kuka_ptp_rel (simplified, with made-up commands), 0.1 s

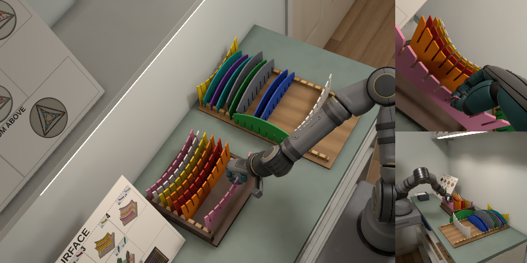R joints 65 58 79 133 -122 46 94, 474 63 99, 9 8 -99, 100 -2 9, 0, tips 12 32 104, 17 44 105, 4 45 105. Torso joints 580. Base. Camera 10 623 1453, 40 -40 -83, -83 -55 -14

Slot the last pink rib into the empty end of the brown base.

PTP_REL {A1 -0.22, A2 0.24, A3 -0.37, A4 0.00, A5 -0.54, A6 0.09, A7 0.31}
